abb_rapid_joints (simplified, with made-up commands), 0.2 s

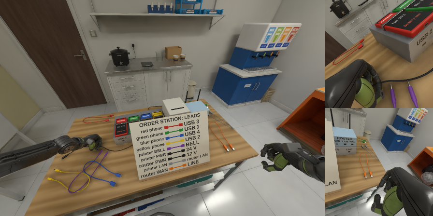R joints -25 52 41 141 55 -87 51, 334 -372 200, 11 25 -96, 90 -43 -1, 10, tips 18 29 107, 17 65 108, 6 44 74, -10 40 66, -21 39 59. L joints 54 77 -88 92 61 -21 42, 459 429 2, 1 -17 -99, -100 -9 1, 0, tips 17 -38 106, 19 -51 108, 7 -45 63, -10 -42 57, -22 -41 51. Torso joints 470. Base. Head 4 39. Camera 106 6 630, 78 5 -63, 7 -100 0
T_ROB_R: MoveAbsJ [-25.0,52.0,41.2,141.2,55.2,-86.9,51.2], v10, fine, tool0;
T_ROB_R: g_MoveTo 10.3;
T_ROB_R: Set_thumb [17.6,29.1,106.5];
T_ROB_R: Set_index [17.5,64.9,107.8];
T_ROB_R: Set_middle [6.3,43.8,74.2];
T_ROB_R: Set_ring [-9.7,40.0,66.1];
T_ROB_R: Set_little [-21.2,38.8,59.2];
T_ROB_L: MoveAbsJ [54.0,77.1,-88.2,92.2,61.2,-21.0,41.6], v10, fine, tool0;
T_ROB_L: g_MoveTo 0.0;
T_ROB_L: Set_thumb [17.4,-38.2,105.8];
T_ROB_L: Set_index [19.2,-51.1,107.6];
T_ROB_L: Set_middle [6.6,-44.7,63.4];
T_ROB_L: Set_ring [-9.7,-42.2,56.7];
T_ROB_L: Set_little [-21.6,-41.3,51.5];
Set_torso [469.6];
Set_base [0.0,0.0,0.0];
Set_head [3.8,39.0];

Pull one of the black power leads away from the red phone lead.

T_ROB_R: g_MoveTo 10.0;
T_ROB_R: Set_thumb [17.6,29.3,106.5];
T_ROB_R: Set_index [17.5,64.6,107.8];
T_ROB_R: Set_middle [6.3,44.1,74.2];
T_ROB_R: Set_ring [-9.7,40.8,65.8];
T_ROB_R: Set_little [-21.0,38.8,59.2];
T_ROB_L: MoveAbsJ [53.2,76.9,-88.2,92.1,59.9,-20.5,42.8], v40, fine, tool0;
T_ROB_L: g_MoveTo 0.3;
T_ROB_L: Set_thumb [17.4,-39.2,104.8];
T_ROB_L: Set_index [19.2,-51.1,106.6];
T_ROB_L: Set_middle [6.6,-44.7,65.4];
T_ROB_L: Set_ring [-9.7,-42.2,58.7];
T_ROB_L: Set_little [-21.0,-40.5,52.3];
Set_base [-0.1,0.2,0.0];
